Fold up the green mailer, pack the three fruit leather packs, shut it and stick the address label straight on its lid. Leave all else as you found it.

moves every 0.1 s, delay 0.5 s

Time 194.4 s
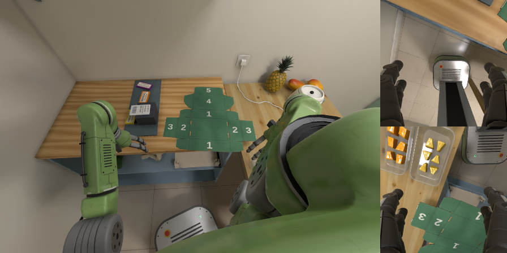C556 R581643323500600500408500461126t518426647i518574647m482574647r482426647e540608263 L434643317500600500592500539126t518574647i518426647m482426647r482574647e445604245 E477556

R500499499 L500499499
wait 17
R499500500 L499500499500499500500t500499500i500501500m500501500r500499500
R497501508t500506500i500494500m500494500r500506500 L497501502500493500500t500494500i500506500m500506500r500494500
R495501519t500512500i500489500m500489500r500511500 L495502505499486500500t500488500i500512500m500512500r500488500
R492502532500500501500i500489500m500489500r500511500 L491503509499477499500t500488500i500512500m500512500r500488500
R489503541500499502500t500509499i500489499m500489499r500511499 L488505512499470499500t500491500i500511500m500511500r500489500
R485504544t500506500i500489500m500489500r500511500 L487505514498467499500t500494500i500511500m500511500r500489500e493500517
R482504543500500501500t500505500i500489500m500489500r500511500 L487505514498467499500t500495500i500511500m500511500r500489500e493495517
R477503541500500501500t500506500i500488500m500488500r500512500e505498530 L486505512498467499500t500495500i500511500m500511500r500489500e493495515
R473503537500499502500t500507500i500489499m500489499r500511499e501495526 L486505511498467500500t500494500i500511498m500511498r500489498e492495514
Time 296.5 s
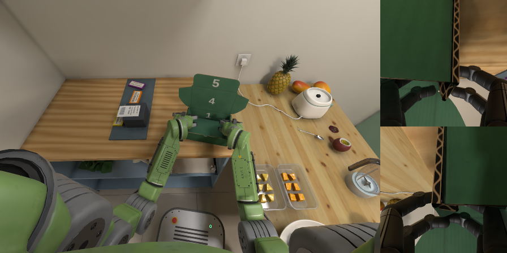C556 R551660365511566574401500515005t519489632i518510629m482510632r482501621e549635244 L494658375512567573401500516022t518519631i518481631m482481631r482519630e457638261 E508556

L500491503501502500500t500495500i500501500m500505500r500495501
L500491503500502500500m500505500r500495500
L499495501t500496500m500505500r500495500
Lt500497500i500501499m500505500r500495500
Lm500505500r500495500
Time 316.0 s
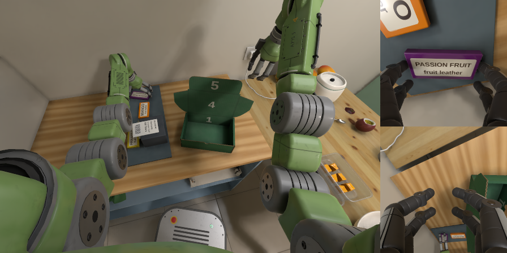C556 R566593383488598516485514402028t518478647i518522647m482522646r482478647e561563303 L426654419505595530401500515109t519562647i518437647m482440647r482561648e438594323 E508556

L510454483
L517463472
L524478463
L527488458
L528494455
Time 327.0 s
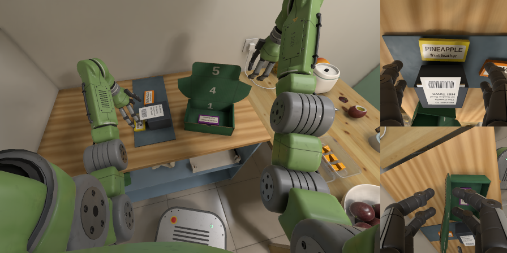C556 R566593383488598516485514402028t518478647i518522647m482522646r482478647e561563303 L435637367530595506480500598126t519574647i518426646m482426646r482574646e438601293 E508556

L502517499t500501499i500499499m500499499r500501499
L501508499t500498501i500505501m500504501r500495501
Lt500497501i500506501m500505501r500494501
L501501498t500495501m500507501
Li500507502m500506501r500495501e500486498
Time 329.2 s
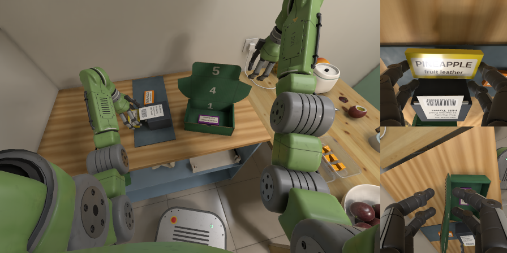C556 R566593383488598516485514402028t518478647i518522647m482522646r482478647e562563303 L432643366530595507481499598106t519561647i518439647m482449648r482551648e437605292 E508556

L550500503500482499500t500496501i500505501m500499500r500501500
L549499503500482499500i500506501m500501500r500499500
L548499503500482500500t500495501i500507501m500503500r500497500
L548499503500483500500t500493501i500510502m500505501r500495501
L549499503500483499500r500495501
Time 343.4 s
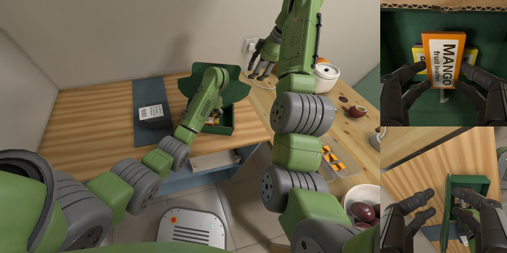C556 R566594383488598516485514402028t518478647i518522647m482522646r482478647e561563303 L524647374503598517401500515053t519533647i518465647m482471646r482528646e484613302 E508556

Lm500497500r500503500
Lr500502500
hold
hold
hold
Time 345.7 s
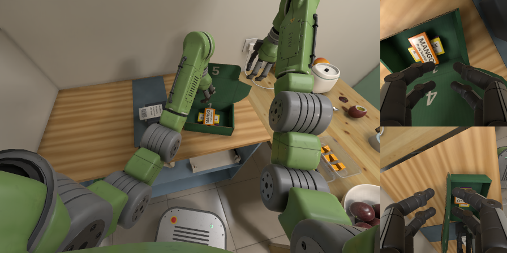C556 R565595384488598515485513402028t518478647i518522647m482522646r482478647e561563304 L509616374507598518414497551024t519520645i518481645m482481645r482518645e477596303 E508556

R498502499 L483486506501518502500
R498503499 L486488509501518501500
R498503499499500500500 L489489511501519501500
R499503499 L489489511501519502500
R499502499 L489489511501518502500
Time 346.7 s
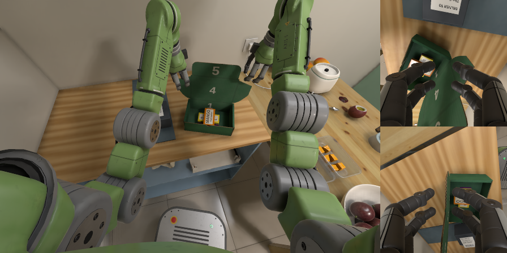C556 R563598385488598513486511402028t518478647i518522647m482522646r482478647e560565305 L489601379513598514467491594027t519521647i518478646m482478647r482522646e465577305 E508556

R499502499499500500500 L516507527501514501500
R500502499e500499503 L515512518500509501500e509495517
L509512506
L504507498
hold
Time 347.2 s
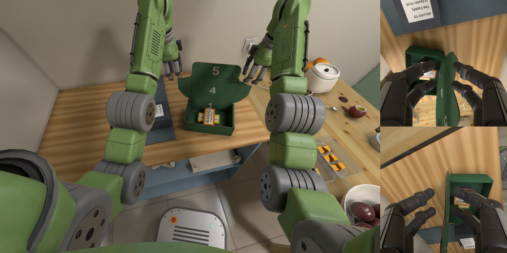C556 R563600385488598513486511402028t518478647i518522647m482522646r482478647e560566305 L485596387515598511501489599027t519522647i518478646m482478647r482522646e463568312 E508556

hold
hold
hold
hold
L500500499
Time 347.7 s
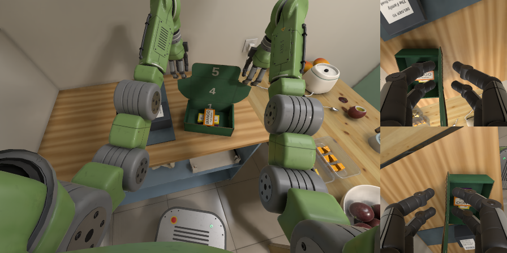C556 R563602385488599512486510402028t518478647i518522647m482522646r482478647e560567305 L490602395515599508515490598027t519522647i518478646m482478647r482522646e466568318 E508556

R499498497
L500499499
hold
hold
R497509497t500503500i500497500m500498500r500503500 L503509496499500500500t500497500i500502500m500503500r500498500
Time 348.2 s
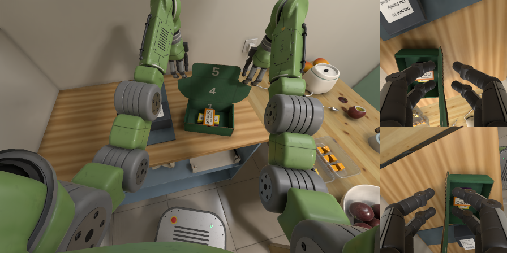C556 R563602385488599512486510402028t518478647i518522647m482522646r482478647e560567305 L490602395515599508515489598027t519522647i518478646m482478647r482522646e466568318 E508556

R495518496500501501500t500505500i500495500m500496500r500505500 L506519495t500495500i500504500m500505500r500495500
R494522497498501501500t500505500r500505500 L506523496497500500500t500495500m500505500
R495520499496500500500t500505500i500495500m500496500r500505500 L504520498496500500500t500495500i500504500m500505500r500495500
R497512500t500505500i500495500m500496500r500505500 L502512499t500495500i500504500m500505500r500495500
R499504498499502500500t500505500i500495500m500496500r500505500 L501504498500499500500t500495500i500504500m500505500r500495500
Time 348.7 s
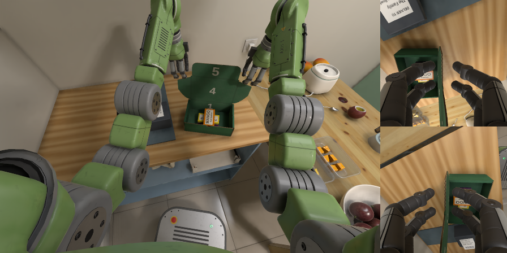C556 R563602385488599512486510402028t518478647i518522647m482522646r482478647e560567305 L491602395515599508515489598027t519522647i518478646m482478647r482522646e466568319 E508556

R499500495501508501500t500505500i500495500m500496500r500505500 L500499494501493500500t500495500i500504500m500505500r500495500
R499498491502515501500t500505500i500495500m500496500r500505500 L499498491501485499500t500495500i500504500m500505500r500495500
R498499488502524502500t500505500i500495500m500496500r500505500 L499499488502476498500t500495500i500504500m500505500r500495500
R496500486503531502500t500505500i500495500m500496500r500506500 L500500486502469497500t500499500i500504500m500505500r500495500
R493501485503537503500t500500499i500495500m500500501r500506500 L502500484502463496500i500504500m500501499r500495500
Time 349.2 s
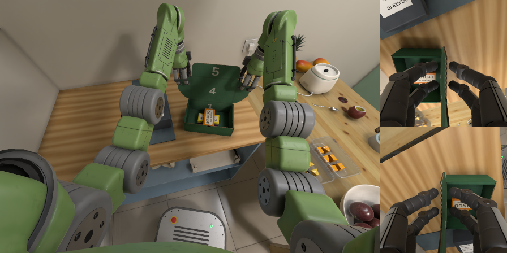C556 R560611384487599508485506401015t518485647i518516647m482517646r482484647e558572305 L493612394515599503515494599015t519515647i518483646m482484647r482516646e467573319 E508556

R491501485503540504500t500503499i500499499m500498499r500502499 L503501483502460496500i500504500r500495500
R490502486503542504500t500508497i500494497m500492497r500506497 L505502484502458495500i500505500
R489502487503542505500t500515494i500489494m500486494r500511494 L507502485502458494500i500505500
R488502489503540506500t500515493i500486493m500483493r500514493e490516488 L508502486501460494500t500493497i500502499m500505498r500496498e507515486
R488502491503537506500m500485493 L509502488501462494500t499489496i500507496m500511496r500490495
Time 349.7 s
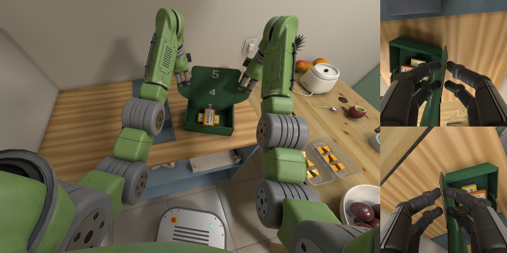C556 R559612380489598516453509412002t518491647i518509647m482512647r482491647e557581300 L493612390515598512481491598005t519510648i518489646m482489648r482509647e467581314 E508556

R489501493503532505500i500486493m500487494r500514493 L508502490501467494500t499485494i500512493m500516493r500484491
R489503494504528504500r500514492 L508503491502472494500t499486494i500513493m500517493r500482491
R490506489510521503500 L505506486509479494500t500488494r500482490
R491511482517515502500 L503511479516485494500m500515493r500483491
R492517475523508499500 L500517474522492494500t500489495
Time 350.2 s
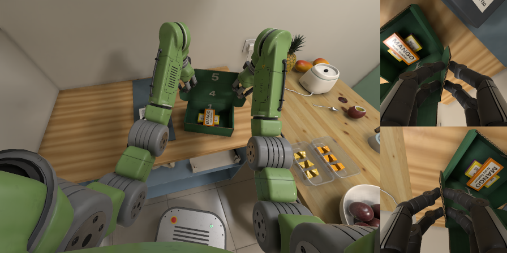C556 R555613374498596528405507470000t519491647i518505645m482510646r482495646e553594292 L495613383510596526418493557002t519513648i518495646m482489647r482506647e469594305 E508556

R494521473527502497500m500490495r500514493 L498521473526498495500
R495526474529500496500 L498526473528500496500
R495530477529500496500r500516492 L498529476529501496500
R496532481529500496500 L498531480529501496500
R496532484528500496500 L498531483528500496500
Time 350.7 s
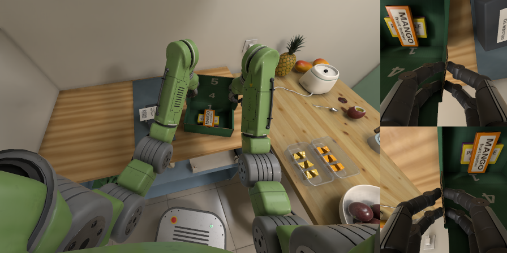C556 R551616369507590542401500516000t518492647i518505645m482508645r482494645e548608283 L497616377506590542401500513000t519509647i518495645m482491646r482505646e471608295 E508556

R497528489523500497500e510514437 L499528488524500497500e468518445
R497523493518499498500 L500522492518501498500t500491496i500515493e476510463
R498514497510499498500 L501514495510501499500
Rr500514493 L501505498504501500500
L501502500
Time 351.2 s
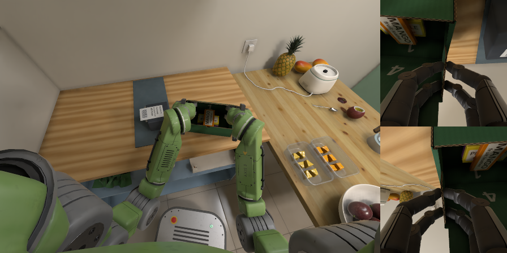C555 R549627358514557581402498518000t518492646i518506645m482509645r482495645e549635244 L496628366511557581401502512000t519508646i518494645m482492646r482505646e457635261 E508556

R498502500
Li500515492m500513494r500482490
Rt500508496i500489495m500492497r500511495 Lt500493497i500512494m500510496r500486493
R498500499499500500500t500503499i500496499m500497499r500504499 L500499499498501501500t500498499i500504498m500503499r500495498
R498498498498500500500t500499500i500501500m500501500r500499500 L499498498497501501500t500501500i500499500m500499500r500501500
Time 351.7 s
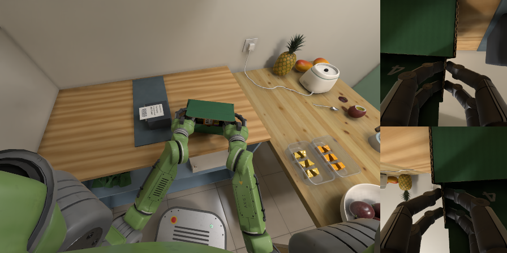C556 R549633355515533593401497517000t518492646i518506645m482509645r482495645e552637224 L496634362513533594401503513000t519508647i518495645m482492646r482506646e447638243 E508556

Rt500499500i500501500m500502500r500499500 L499498499t500501500i500499500m500499500r500501500
R499499498498499500500t500498500i500502500m500502500r500498500 L499498498t500502500i500498500m500498500r500502500
R500493493497499500500t500498500i500502500m500503500 L499493491498501501500t500502500i500498500m500497500r500502500
R501486487495499500500t500495500i500505500m500506500r500495500 L498486482496502503500t500505500i500495500m500494500r500507500
R504479482490499500500i500505500m500506500r500494500 L498479476496504508500t500504500i500494501m500495500
R506475482486499500500m500505501 L500474475496506512500m500497501
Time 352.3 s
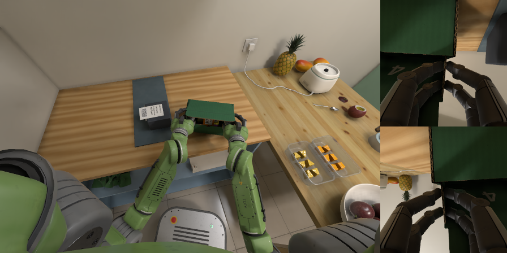C556 R548633354515534593402497517000t518491647i518507646m482509646r482494646e552637224 L495633362514535593401503513000t519510647i518493646m482491646r482507647e447638243 E508556

R508479489484499500500i500503501m500502501 L503478481497508515500
R510485498483500501500m500499501r500498501 L505485490499509516500i500498500
R511489503483500502500 L506488495501509517500
R511490505483500503500i500501500 L506489496501509517500i500499500
R511490505483500503500 L505489494501509517500
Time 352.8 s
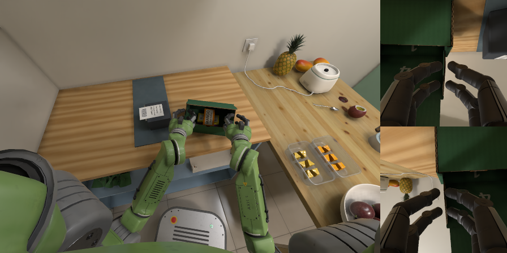C556 R549628349514542590401498516009t518486647i518511646m482514645r482489646e552636225 L495628356514540591401498516009t519514647i518489646m482486646r482512647e446636242 E508556

R511490504483500502500 L505488494501510516500
R511491505484499503500 L505488494501510516500m500500499
R512492507484498504500 L506488494501509516500
R515494510485496505500 L506488494501509517500
R516497513487493506500 L506488494501509517500
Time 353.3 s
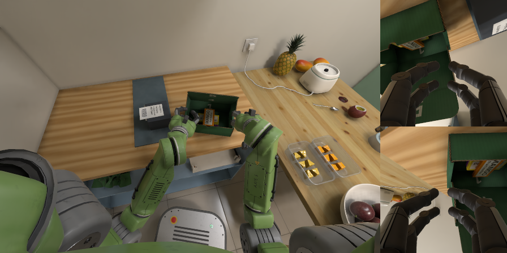C556 R554621347511567573401500515013t518485647i518514647m482515647r482485647e549631244 L497619349516545588410470532014t519515647i518485646m482485647r482515647e447634245 E508556

R517499515489491507500 L506488494500510516500
R517500516490491508500 L506488494500510516500
R514502521490490508500 L506488494501510517500
R508505526490489507500 L505488493501509517500
R500509533492490505500e510475533 L505488494501509516500e504496504
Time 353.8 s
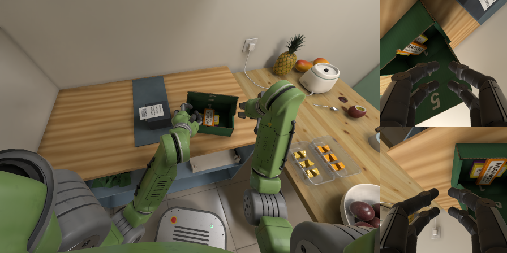C556 R561617351504586551401498512014t518485647i518515647m482515647r482485647e553617264 L500613347516549586430444545014t519515647i518485646m482485646r482515647e450632249 E508556

R492511538494491504500 L505489494501510516500
R487512540495491503500 L505488494501510516500
R486513540496491502500 L506488494500509516500
R484514539497492502500 L507488495500509516500
R481516537497493502500 L511487495501509516500
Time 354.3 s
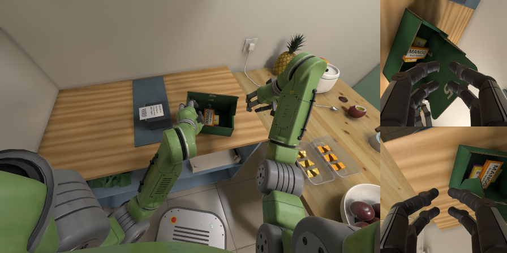C556 R568618361484594531401484495014t518485647i518515647m482515647r482485647e561603281 L503607343516553583460426554014t519515647i518485646m482485646r482515647e454628253 E508556

R476518532499495502500 L524486500500507513500
R472521526500498501500 L539485506498505508500
R472528518 L547485510497503504500
R475532511 L546487511497501501500
R483528504 L534491508
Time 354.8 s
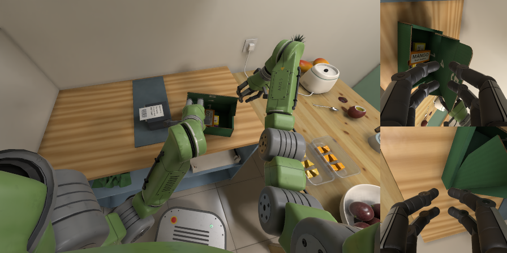C556 R562626382474595516405477481014t518485647i518515647m482515647r482485647e564592300 L506602340514557581493419558014t519515647i518485646m482485646r482515647e458623255 E508556

R491517500 L520494504
R495508498501500500500 L507497501
hold
L499499499
hold
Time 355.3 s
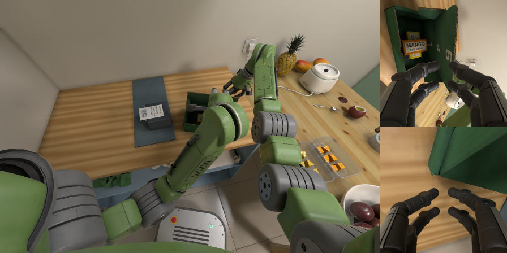C556 R550638394471595512406474477014t518485647i518515647m482515647r482485647e558589310 L526595344511561578510421561014t519515647i518485646m482485646r482515647e475613265 E508556

Rt500503500i500497500m500497500r500504500 L500500502t500496499i500502500m500502500r500496499
R499500497500499500500t500505500i500495500m500495500r500506500 L501501511t500494499i500505500m500504500r500494499
R498500496t500505500m500495500 L502502519499500500500t500495500r500494500
R498500496t500505500i500495500m500495500r500506500 L502505516t500496500i500505500m500504500r500495500
R498499496t501505500i500495500m500495500r500506500 L501507509t500496500i500505500m500504500r500496500
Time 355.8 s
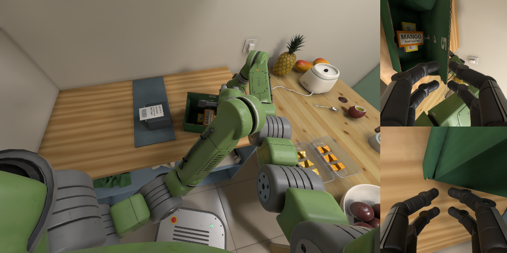C556 R547643395471595513406475477014t518485647i518515647m482515647r482485647e557591310 L531594345512561578509421561014t519515647i518485646m482485646r482515647e479611267 E508556

R498499495t501505500i500495500m500495500 L500507503t500495500i500505500m500504500r500495500
R499499495t500501500i500499500m500499500r500502499 L499506501i500505500m500504500
Rt500505498i500493497m500493497r500508496 L498507498t500499500m500504500r500499500
Rm500493497r500508497 L498510495t500498499i500503499m500502499r500497499
Rt500509496i500489495m500488495r500513495 L498514493501500500500t500494497i500509496m500507497r500490496
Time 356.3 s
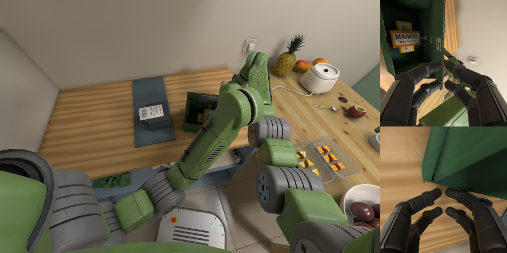C556 R547644394471595513406474476004t518490647i518510647m482510647r482491647e557592309 L532595352511562577510422562004t519510647i518490646m482489646r482509647e481610271 E508556

Rt500504498i500495498m500494498r500507498 L498518490502500500500i500508496m500506497
L497529485502500500500
Ri500495498r500506497 L497540482503500500500r500491496
Rr500506497 L497551484504500500500
Rt500504498i500496498m500494497 L498557490504500500500e473529481
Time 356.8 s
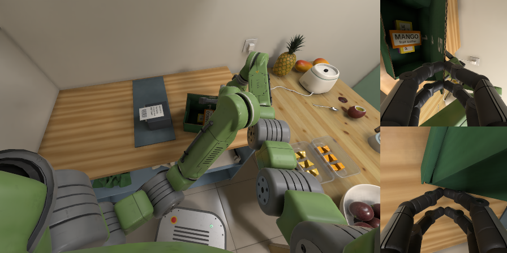C556 R547643393471595513406475476000t518494647i518507646m482507647r482495647e557593308 L532598352512562578509421561000t519507647i518494647m482493647r482507647e479613270 E508556

Rt500504498r500505497 L500554498503500500500
Ri500497498m500495497 L500548501502500500500m500507497
Rt500503498 L501539506500500500500m500506497
Rm500495498 L501531509498500501500i500509496m500507497
Rr500505498 L501518512497500501500t500495498i500511495m500508496r500491496
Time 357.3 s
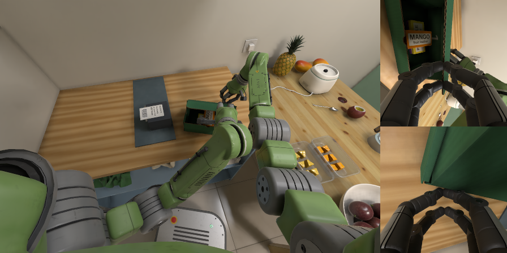C555 R547643394471595514406475476000t518494647i518505646m482507647r482495647e557593310 L531612343513556582508417556000t519505645i518493647m482492646r482505646e470623261 E508556

Ri500497499m500495498 L501508512496500501500t500494497i500512494m500510495r500490495
Rt500503499 L501502508t500493497i500514494m500512495r500488495
Lt500492497i500515493m500513494r500487494
Rr500504498 Lt500491496i500517492m500514493r500486493
Li500518491m500515492r500485492
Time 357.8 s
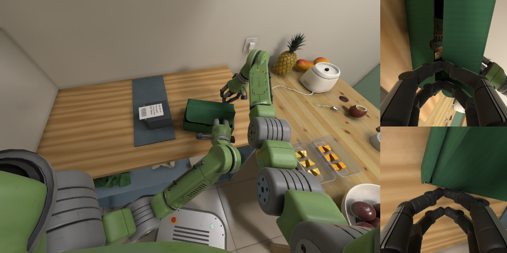C556 R547641393471595513406474476000t518494646i518506646m482507646r482495646e557592309 L531634344513555583508416554000t519504646i518493647m482493646r482504646e462629256 E508556

Rm500496498 L499500500t500491495
L498503502500501500500m500515493
L497506503500502500500
L498507503
R498498499501500500500t500502499 L499507501
R494483501505500501500 L499507501
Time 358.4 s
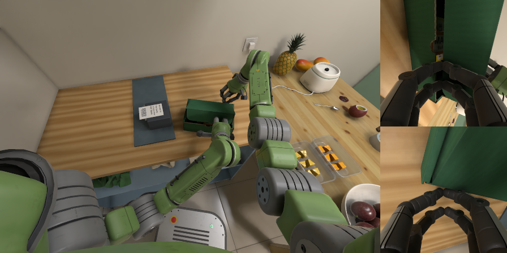C556 R547642393471595513406474476000t518494646i518506646m482507646r482495646e557592309 L532636348512558581509418557000t519504645i518493647m482493646r482504646e464629258 E508556

R490469502509501501500i500498499
R491470491508501501500
R492481478506500501500r500504498
R493487472505500501500 L499506501499500500500
R493488471503500501500
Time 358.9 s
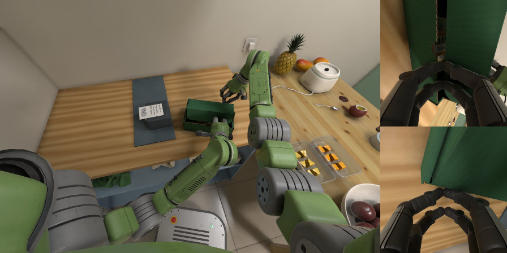C556 R547641393471595513406475476000t518493646i518506646m482507646r482495646e557593309 L531637349513557581509418556000t519505645i518495646m482494645r482504646e463630258 E508556

R492487468497500500500
R490489468491499499500
R491496475490499499500
R495503484491500499500
R497508489
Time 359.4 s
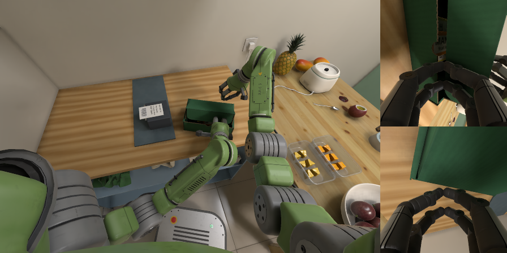C556 R542629387470592526406476474000t518493646i518507646m482507646r482495646e555601299 L531637349514557581509418556000t519505646i518495646m482494645r482505646e463630259 E508556

R498512492t500505498i500494497m500493497r500507497 L499505500i500515492
R498513493t501509496i500488494m500487494r500513493 L498503496
R498512494t501512495i500484493m500484492r500517492 L497500491
R497512494m500484492 L493495486
R497513494i500485493m500484492r500516492 L489488482
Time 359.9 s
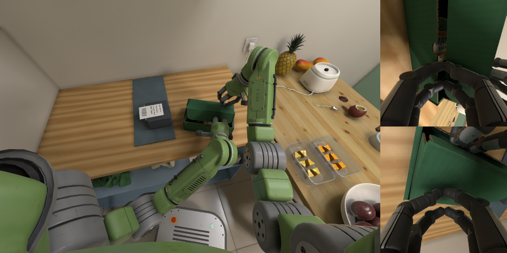C555 R539625373471594517406475476000t518494646i518507646m482507646r482495646e553601294 L532637349514557581509418556000t519505646i518495646m482495645r482505646e463630259 E508556

R498513494i500484492r500516492 L484486480
R498513495m500483492 L482485482
R499512497t501507497i500488495m500488495r500512495 L483488486
R499510498t501502499i500497498m500496498r500504498 L486491490
R500507499t500501499 L490495494
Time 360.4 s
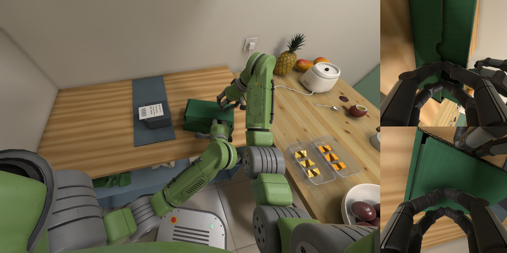C556 R538630369471594515406475477000t518495646i518506646m482507646r482496646e552604290 L530637345513558580509418557000t519505645i518494646m482494646r482505646e461630256 E508556

R500506499i500497498m500496498r500504498 L494497497t500493497i500513494m500511495r500488495
Rr500504498 Lt500499500i500504498m500502499r500497499
Rt500504498i500491496m500490496r500509495
Rt501508496i500485493m500485492r500515492 Lt500499499i500504498m500502498r500497498
Rr500515492 Li500504498
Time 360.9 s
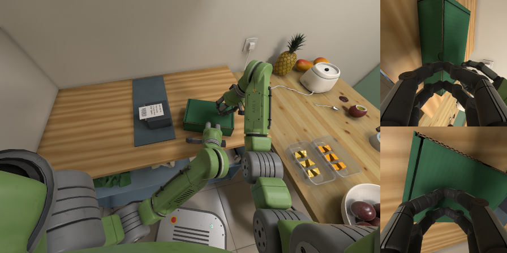C556 R538636368471594515406475477000t518495646i518506646m482507646r482495646e553608288 L522631337514558580509418557000t519505645i518494646m482494646r482505646e454629252 E508556

R499502499500499500500t501504497i500489495m500489494r500510494 L498500499500499499500m500502498
R500498500500495498500t500499500i500498499m500498499r500502499 L491499502497497497500t500503500i500499499m500498500r500503500
R501493501500490497500t500498500 L483498505494494494500t500512501i500489500m500490501r500512501
R503486503501484495500m500498499r500502499 L472496509490489489500t500518501i500483500m500485501r500519501
R504482504501479494500 L464495512487486486500i500484501m500486501
R504479505501477493500t500498501i500502502m500502501r500497501 L460495513486485485500
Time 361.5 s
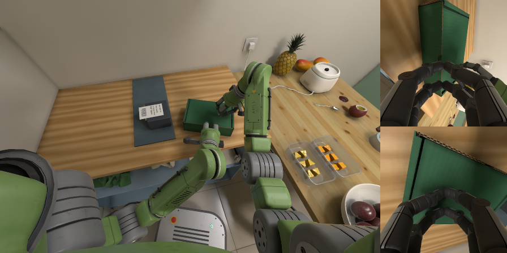C556 R538637368471594515406475477000t518496645i518507645m482507645r482496646e552609288 L520630337513558580509418557000t519506646i518493647m482492646r482505646e453629251 E508556

R504479505501477493500 L460495513486484484500t500502500i500496500r500504500
R505479504501477493500i500501501m500501501r500498501 L460495514486484485500i500499500m500499500
R505479504501477493500t500500501i500498500m500499500 L460495514486485485500
R505479504501477493500t500501501m500498500r500501500 L460495514486485485500t500499500i500501500m500501500r500499500
R504480504501477493500t500502500i500497500m500497500r500502500 L460496514486485485500
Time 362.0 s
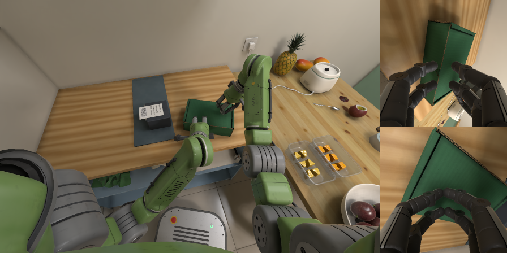C556 R539632369474596510412481456000t518493645i518507645m482508646r482494646e552601292 L509629340512567574488427568026t519522647i518480647m482480646r482520646e452628251 E508556

R504480503501477493500t500499499i500499499m500501499r500500499 L460496514486484485500
R504480503501477493500t500504498i500492497m500494497r500507497 L460496513485484485500
R505479503501477493500t500508496i500486493m500488494r500513493 L460495513485485485500
R505480503501478493500t500511495i500484492m500484493r500516492e495481506 L460495514486485485500
R503485502501484495500t500504498i500494497m500494498r500506497 L460496513486485486500
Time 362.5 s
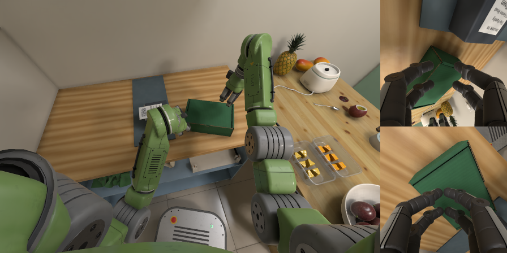C556 R542621371485599502437492422000t518492646i518507647m482508646r482492647e551585297 L488627348515581557450456575032t519524647i518476647m482476647r482524646e455625257 E508556

R501491501501490497500t500501499i500498499m500498499r500502499 L461497512486485486500
L463498511486484485500
Rm500498499 L466498510486484485500
L470499508486485485500
L474501506486485485500
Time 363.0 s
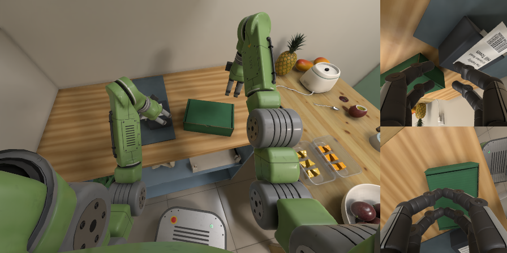C556 R545611374497600499475499403000t518493646i518504646m482506645r482495645e548572300 L466626355526588539423495563030t519523647i518477647m482477647r482523646e451619270 E508556

L477502504486484485500
L478502504486484486500
L479503503486485485500
L481506503487485485500
L487516504487486486500
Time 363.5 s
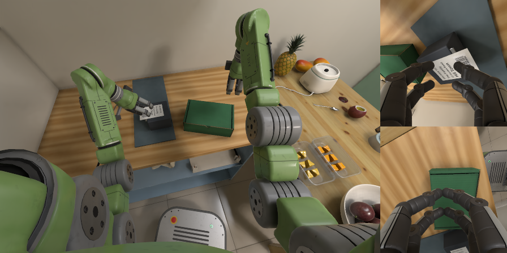C556 R546610374500600500484500401000t518492646i518505646m482507645r482494646e548570300 L448626361543587525413533536030t519523647i518477647m482477647r482523646e442611282 E508556

R501499499 L493524505489488488500e490515506
L500523503493492493500
L504516501
L505507500
hold
